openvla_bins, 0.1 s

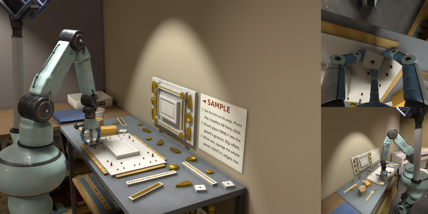R -393 202 1907, -2 96 27, -24 -26 93, 49, tips 0 -32 146, 27 16 147, -29 16 146. Base. Camera 755, 1 -96 -27

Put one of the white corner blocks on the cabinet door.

128 128 128 128 128 128 91 128 125 128 131 130 128 124 129 128 128 128 128
